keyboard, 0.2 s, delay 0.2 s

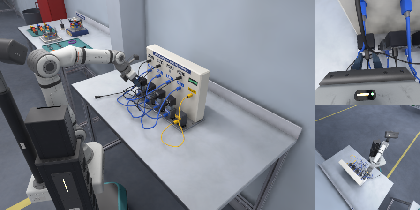R -122 698 1185, 39 87 30, 61 -1 -79, 29. Base. Camera 811, 0 58 81, 100 0 0

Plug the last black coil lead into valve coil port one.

> a12 r27 s8 q3
